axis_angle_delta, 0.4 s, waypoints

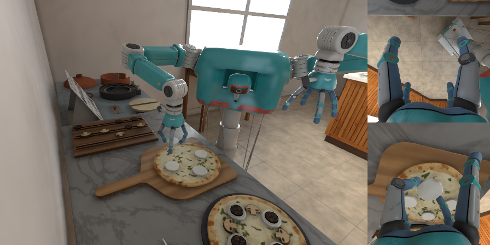R 446 -232 935, 0 0 -100, -19 98 0, 49, tips 0 -30 124, 88 0 115, 0 32 124, -88 0 115. L 435 217 1136, 0 0 -100, 0 -100 0, 126, tips 0 73 123, 73 0 123, 0 -73 123, -73 0 123. Base. Camera 1115 -53 1375, -87 -18 -46, -23 97 6

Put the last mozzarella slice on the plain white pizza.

right position: -0.3 1.8 -2.0; rotation: 0.97 0.14 0.20 0.4; gripper: 3.4; thumb: 0.0 0.3 -0.1; index: 0.4 0.0 -0.4; middle: 0.0 -0.6 -0.2; ring: -0.3 0.0 -0.2
left position: 0.0 0.0 0.1; rotation: -0.42 -0.90 -0.10 0.1
base: 0.0 0.0 0.0
